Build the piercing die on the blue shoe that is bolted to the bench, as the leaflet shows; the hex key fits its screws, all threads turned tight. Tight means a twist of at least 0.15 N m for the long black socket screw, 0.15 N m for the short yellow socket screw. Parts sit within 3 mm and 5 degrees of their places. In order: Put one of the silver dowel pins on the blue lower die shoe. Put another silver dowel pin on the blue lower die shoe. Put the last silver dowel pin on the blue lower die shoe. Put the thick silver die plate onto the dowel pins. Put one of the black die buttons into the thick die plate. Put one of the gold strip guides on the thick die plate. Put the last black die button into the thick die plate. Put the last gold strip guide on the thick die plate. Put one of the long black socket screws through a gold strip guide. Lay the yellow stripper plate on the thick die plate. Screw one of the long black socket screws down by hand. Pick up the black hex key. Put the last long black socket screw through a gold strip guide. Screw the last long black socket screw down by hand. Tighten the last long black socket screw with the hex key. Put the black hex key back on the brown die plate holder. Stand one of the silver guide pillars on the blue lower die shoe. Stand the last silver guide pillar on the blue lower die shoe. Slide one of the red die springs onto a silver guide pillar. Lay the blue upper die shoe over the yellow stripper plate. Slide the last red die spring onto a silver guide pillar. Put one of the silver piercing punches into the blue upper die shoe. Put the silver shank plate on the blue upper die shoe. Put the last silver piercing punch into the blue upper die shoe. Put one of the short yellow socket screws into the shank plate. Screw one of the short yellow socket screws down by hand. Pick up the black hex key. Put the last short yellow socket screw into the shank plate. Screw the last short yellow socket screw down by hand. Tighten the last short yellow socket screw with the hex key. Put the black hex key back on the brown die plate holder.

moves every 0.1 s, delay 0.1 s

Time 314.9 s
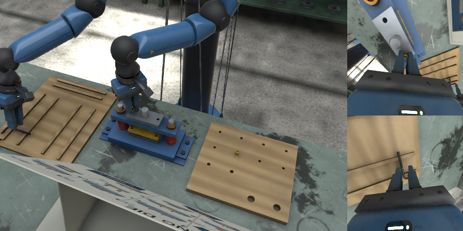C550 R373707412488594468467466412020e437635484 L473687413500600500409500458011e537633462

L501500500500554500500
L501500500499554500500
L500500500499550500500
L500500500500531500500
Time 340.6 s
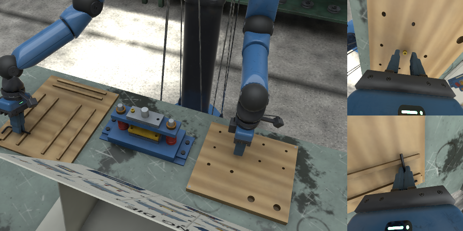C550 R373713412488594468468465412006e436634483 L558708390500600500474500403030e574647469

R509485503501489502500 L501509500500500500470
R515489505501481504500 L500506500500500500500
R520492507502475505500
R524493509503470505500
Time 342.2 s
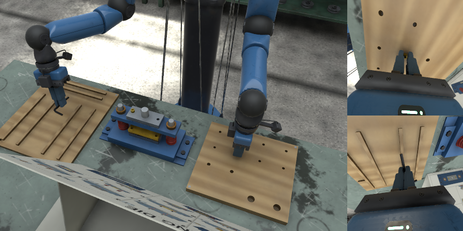C550 R412696427511595471598484486006e459648502 L558712390500600500474500403012e574646468

R526492510497466505500
R526492510497467505500
R526493510496467504500
R525493509494467504500
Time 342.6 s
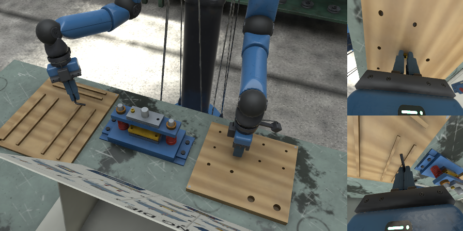C550 R424693431518595475592493538006e464649507 L558712390500600500474500403012e574646468

R525493509492466504500
R525492510492466504500
R525492510492467503500
R526493510492467503500
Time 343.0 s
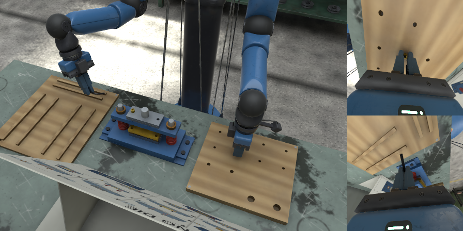C550 R435690436525594476561504579006e469650512 L558712390500600500474500403012e574646468

R525493509492467504500
R523493509493470503500
R521493508493473503500
R516495506495479502500
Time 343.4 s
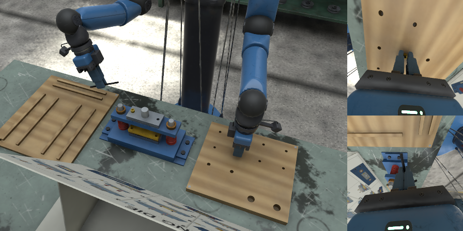C550 R446686440531592479516517597006e473651516 L558712390500600500474500403012e574646468

R510497505497486501500
R504499502498493501500
R501500501
hold
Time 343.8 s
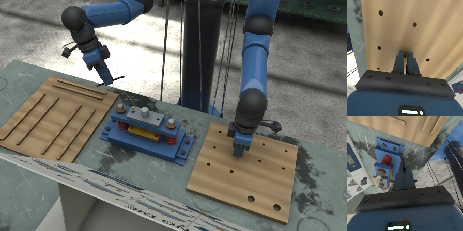C550 R451685442534592481493523597006e474651518 L558712390500600500474500403012e574646468

hold
L500490500
L500479500
L497473501500498500500
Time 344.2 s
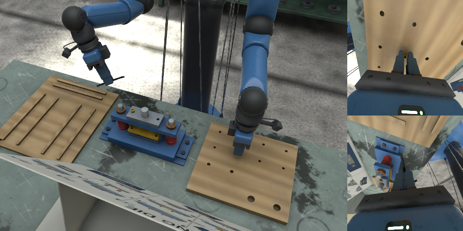C550 R451685442534592481493523597006e474651518 L558709390500600500474500403012e574647468

L491472502500493500500
L481475504500484500500
L473479506500475500500
L467480508501470500500
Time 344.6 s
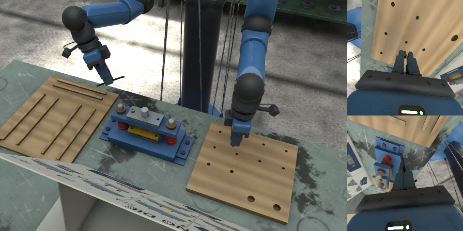C550 R451685442534592481493523597006e474651518 L552698392500600500492500400012e573647469

L463478509501467500500
L462478509500466500500
L462478509500465501500
L462478509500465501500
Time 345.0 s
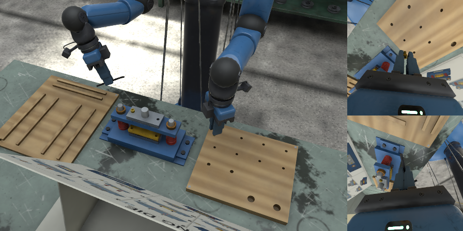C550 R451685442534592481493523597006e474651518 L536688395501600500541499409012e568646467

L462478509500466501500
L463478509501466500500
L464479508501465501500
L464480507499465502500
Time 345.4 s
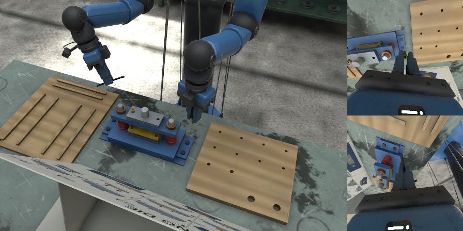C550 R451685442534592481493523597006e474651518 L519679399500600500582500442012e561643464

L465483508498466503500
L463489509499467502500
L462494509501469500500
L469500508502475499500
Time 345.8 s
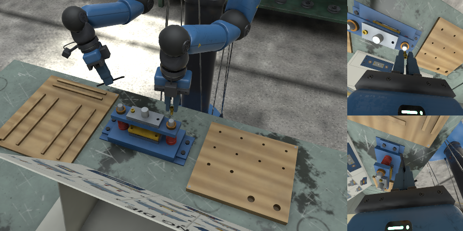C550 R451685442534592481493523597006e474651518 L503672403499600498600501490012e553640462

L479505505502481499500
L488512503501489500500
L495517502
R501499500 L499514501
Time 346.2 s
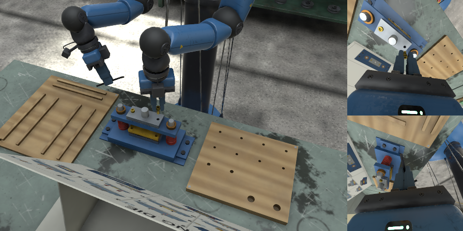C550 R451685442534592481493523597006e474651518 L494676405501600500599499514012e547637461

L500508500
L500505500
hold
hold
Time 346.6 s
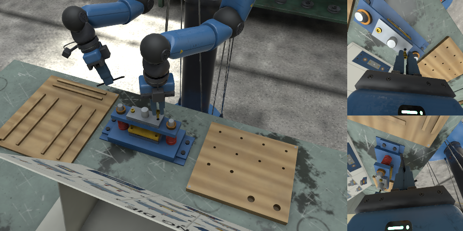C550 R451685442534592481493523597006e474651518 L494680405500600500599500514012e547638462

hold
hold
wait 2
L500500502501500500500
L500500502502500500500
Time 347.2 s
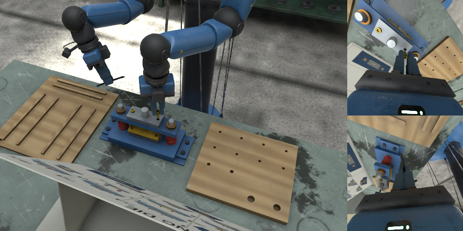C550 R451685442534592481493523597006e474651518 L494680405500600500599500514012e548638462

L501500501502500500500
L501500501
hold
hold
hold
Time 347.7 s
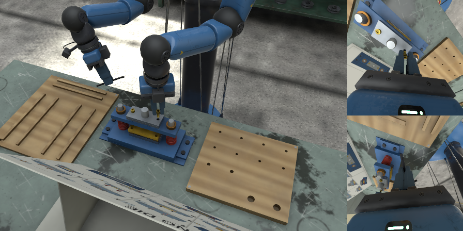C550 R451685442534592481493523597006e474651518 L494680405500600502599500514012e548638461

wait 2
L500501500
L499503500
L499505500
L500505500
